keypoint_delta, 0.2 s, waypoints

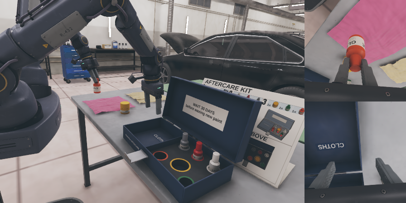R 15 281 748, 8 100 5, -51 0 86, 81. L -316 230 1041, 39 91 -10, 24 0 97, 22. Base. Camera 403, 1 32 95, 100 -4 0

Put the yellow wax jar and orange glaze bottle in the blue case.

R468499553494502499494501499 L500500501493500478504500521 B500500500
